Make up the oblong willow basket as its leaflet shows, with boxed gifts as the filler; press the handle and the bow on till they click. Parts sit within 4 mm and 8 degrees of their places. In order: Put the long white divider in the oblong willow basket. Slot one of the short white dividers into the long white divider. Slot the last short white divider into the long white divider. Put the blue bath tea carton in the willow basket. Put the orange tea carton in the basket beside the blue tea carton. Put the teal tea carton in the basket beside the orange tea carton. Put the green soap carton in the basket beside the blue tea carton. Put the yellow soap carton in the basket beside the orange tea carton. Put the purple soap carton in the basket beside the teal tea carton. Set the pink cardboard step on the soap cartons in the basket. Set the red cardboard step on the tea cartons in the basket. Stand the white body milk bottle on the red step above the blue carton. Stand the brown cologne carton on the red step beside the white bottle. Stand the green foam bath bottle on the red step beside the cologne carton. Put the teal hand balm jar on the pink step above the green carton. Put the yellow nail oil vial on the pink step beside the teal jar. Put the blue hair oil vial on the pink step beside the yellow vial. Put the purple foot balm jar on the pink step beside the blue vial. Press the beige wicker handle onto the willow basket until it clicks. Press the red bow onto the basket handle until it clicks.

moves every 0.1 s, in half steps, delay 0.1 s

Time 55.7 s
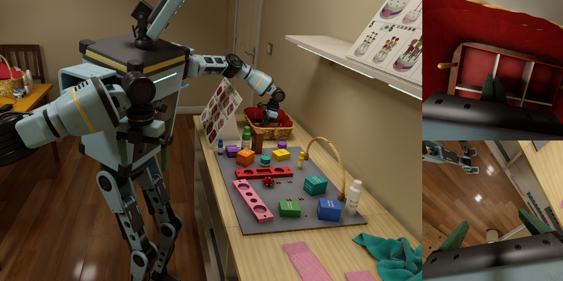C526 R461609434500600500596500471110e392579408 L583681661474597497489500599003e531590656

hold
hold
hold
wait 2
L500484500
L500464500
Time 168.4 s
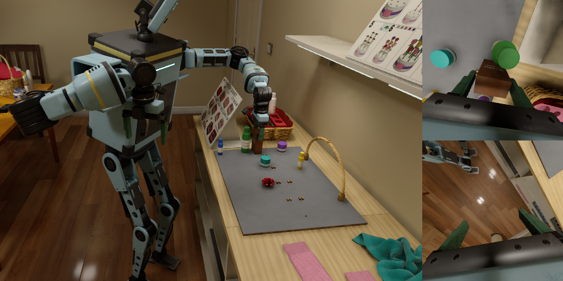C526 R455609474500600500596500471110e386579448 L566663600500600500482500598071e541582667

L500500500500500500485
hold
hold
hold
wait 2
L500478502
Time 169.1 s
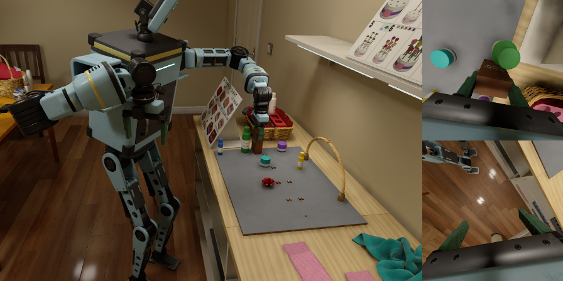C526 R455609474500600500596500471110e386579448 L566663600500600500482500598060e541582667

L502452506e495472512
L511424521
L520410539
L529408558500502500500
L534414568
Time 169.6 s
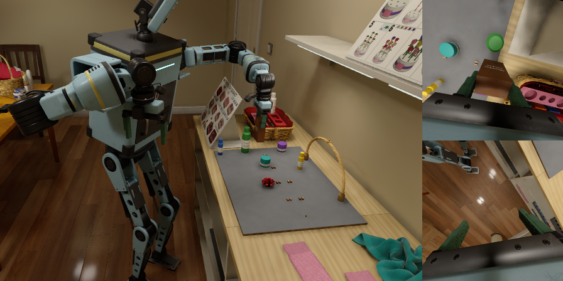C526 R455609473500600500596500471110e386579448 L569646606500600500483500598060e539576673

L537442578500502500500
L543468589e471492550
L548488599502502500500e473500544
L552494605502504500500e471506544
L552500609e474508538
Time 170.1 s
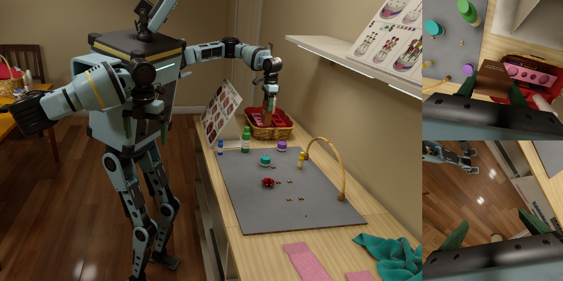C526 R455609474500600500596500471110e386579448 L579635627500600500485500599060e532572687

L554500609500502500500e478508531
L554500607e483508523
L552506607500502498500e489508515
L548508601502504498500e494506508
L543512589e502506498
